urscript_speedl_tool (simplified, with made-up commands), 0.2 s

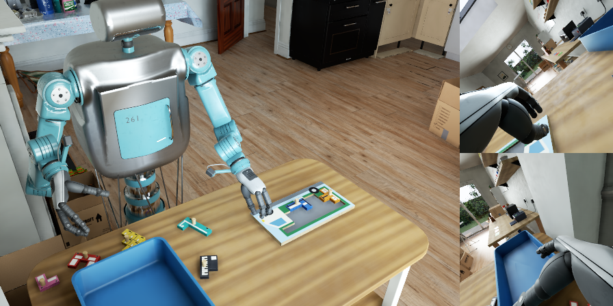R -344 683 786, 85 52 -8, -23 23 -95, 96, tips 15 -12 123, 21 106 124, 4 106 125. L 88 821 941, 21 94 -26, -62 34 71, 24, tips 15 -28 124, 22 -67 125, 4 -67 125. Base. Camera 1706, 0 54 84, 100 0 0

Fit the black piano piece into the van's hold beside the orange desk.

right: speedl(in_tool([0.000, 0.000, 0.000, 0.00, 0.00, 0.00]), a=5)
right: rq_move(0)
right: set_thumb([0.000, 0.000, 0.000])
right: set_index([0.000, 0.000, 0.000])
right: set_middle([0.000, 0.000, 0.000])
left: speedl(in_tool([0.170, -0.003, 0.006, -0.01, 0.24, 0.66]), a=5)
left: rq_move(191)
left: set_thumb([0.000, 0.000, 0.000])
left: set_index([0.000, 0.000, 0.000])
left: set_middle([0.000, 0.000, 0.000])
set_base([0.000, 0.000, 0.00])
